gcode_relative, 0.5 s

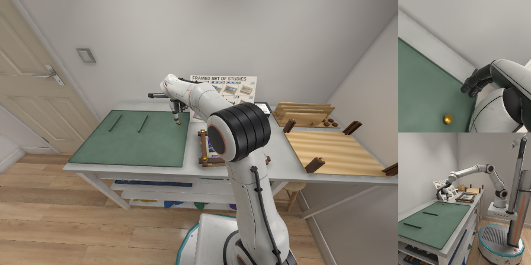R 678 399 82, 0 -1 -100, 99 11 0, 97, tips 21 8 177, 34 126 178, 9 127 178, -14 57 94, -30 56 84. Base. Camera 22 170 608, 70 10 -71, 15 -99 0

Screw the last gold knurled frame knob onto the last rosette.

G91 G1 X0.0 Y0.0 Z0.0 A0.0 B0.0 C0.0 S56.1
M100 (thumb) 0.0 14.3 0.0
M100 (index) 0.0 -18.1 0.3
M100 (middle) -0.1 -19.9 0.1
